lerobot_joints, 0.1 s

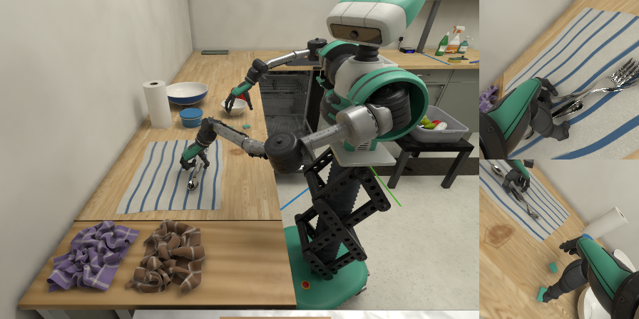R joints 87 92 -93 125 -107 49 -158, 422 -322 1041, -1 0 -100, 96 27 -1, 96, tips 15 -12 123, 21 106 124, 4 106 125, -13 107 122, -28 104 102. L joints 67 13 -77 65 40 -67 57, 600 10 924, -11 0 -99, -99 -1 11, 41, tips 15 -9 117, 15 -85 118, 6 -44 74, -10 -40 66, -21 -39 60. Torso joints 355. Base. Camera 397 856 1557, 2 -82 -57, -100 -2 -1
{"right_j1.pos": 86.9, "right_j2.pos": 92.5, "right_j3.pos": -92.9, "right_j4.pos": 124.7, "right_j5.pos": -107.4, "right_j6.pos": 48.7, "right_j7.pos": -157.6, "right_grip.pos": 100, "right_thumb_x.pos": 14.9, "right_thumb_y.pos": -12.0, "right_thumb_z.pos": 123.1, "right_index_x.pos": 21.1, "right_index_y.pos": 105.6, "right_index_z.pos": 124.2, "right_middle_x.pos": 4.0, "right_middle_y.pos": 106.3, "right_middle_z.pos": 125.3, "right_ring_x.pos": -12.5, "right_ring_y.pos": 106.7, "right_ring_z.pos": 121.6, "right_little_x.pos": -28.1, "right_little_y.pos": 104.4, "right_little_z.pos": 102.2, "left_j1.pos": 67.5, "left_j2.pos": 12.9, "left_j3.pos": -77.2, "left_j4.pos": 64.9, "left_j5.pos": 40.3, "left_j6.pos": -67.5, "left_j7.pos": 56.8, "left_grip.pos": 43, "left_thumb_x.pos": 14.6, "left_thumb_y.pos": -8.6, "left_thumb_z.pos": 117.3, "left_index_x.pos": 15.2, "left_index_y.pos": -85.2, "left_index_z.pos": 118.0, "left_middle_x.pos": 6.4, "left_middle_y.pos": -43.6, "left_middle_z.pos": 74.3, "left_ring_x.pos": -9.7, "left_ring_y.pos": -40.2, "left_ring_z.pos": 65.9, "left_little_x.pos": -21.4, "left_little_y.pos": -38.7, "left_little_z.pos": 59.6, "t1.pos": 355.2, "forward.pos": 0.0, "left.pos": 0.0, "turn_left.pos": 0.0}

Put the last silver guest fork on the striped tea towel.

{"right_j1.pos": 86.9, "right_j2.pos": 92.5, "right_j3.pos": -92.9, "right_j4.pos": 124.7, "right_j5.pos": -107.4, "right_j6.pos": 48.7, "right_j7.pos": -157.6, "right_grip.pos": 100, "right_thumb_x.pos": 14.9, "right_thumb_y.pos": -12.0, "right_thumb_z.pos": 123.1, "right_index_x.pos": 21.1, "right_index_y.pos": 105.6, "right_index_z.pos": 124.3, "right_middle_x.pos": 3.9, "right_middle_y.pos": 106.3, "right_middle_z.pos": 125.3, "right_ring_x.pos": -12.6, "right_ring_y.pos": 106.7, "right_ring_z.pos": 121.6, "right_little_x.pos": -28.2, "right_little_y.pos": 104.3, "right_little_z.pos": 102.2, "left_j1.pos": 67.0, "left_j2.pos": 13.9, "left_j3.pos": -77.3, "left_j4.pos": 67.1, "left_j5.pos": 39.9, "left_j6.pos": -68.2, "left_j7.pos": 57.7, "left_grip.pos": 43, "left_thumb_x.pos": 14.6, "left_thumb_y.pos": -8.5, "left_thumb_z.pos": 117.3, "left_index_x.pos": 14.9, "left_index_y.pos": -85.1, "left_index_z.pos": 118.1, "left_middle_x.pos": 6.4, "left_middle_y.pos": -43.7, "left_middle_z.pos": 74.4, "left_ring_x.pos": -9.8, "left_ring_y.pos": -40.2, "left_ring_z.pos": 66.0, "left_little_x.pos": -20.7, "left_little_y.pos": -38.7, "left_little_z.pos": 58.9, "t1.pos": 355.2, "forward.pos": 0.0, "left.pos": 0.0, "turn_left.pos": 0.0}
